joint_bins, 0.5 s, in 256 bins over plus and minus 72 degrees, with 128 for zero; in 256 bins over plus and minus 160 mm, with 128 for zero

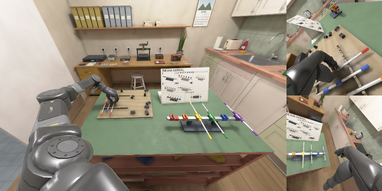R joints 130 28 -72 81 -92 109 -128, 444 -129 520, 0 0 -100, 100 0 0, 96, tips 15 -12 123, 21 106 124, 4 106 125, -13 107 122, -28 104 102. L joints 53 80 -60 51 129 -76 -90, 386 620 39, 1 -1 -100, -63 77 -1, 6, tips 15 -36 124, 24 -56 125, 6 -58 125, -10 -40 60, -21 -39 55. Torso joints 311. Base. Head 38 36. Camera 74 57 556, 62 50 -61, 62 -79 -2

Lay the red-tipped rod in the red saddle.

128 128 128 128 128 128 128 255 128 128 128 128 128 128 128 128 128 128 128 128 128 128 128 148 129 137 136 112 104 154 0 128 128 128 128 128 128 128 128 128 128 127 126 128 127 126 128 128 128 128 128 128
